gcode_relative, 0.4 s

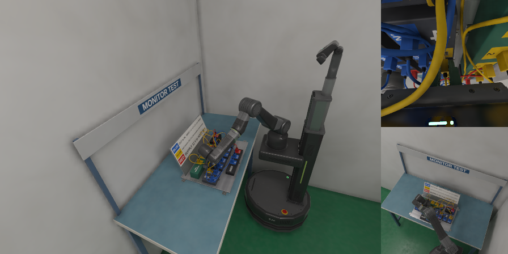R 420 383 65, 0 -68 -73, 100 0 0, 15. Base. Camera 39 1271 920, 45 -72 -52, -88 -45 -13

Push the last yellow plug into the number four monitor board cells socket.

G91 G1 X4.1 Y7.2 Z0.6 A0.0 B0.0 C0.0 S0.0
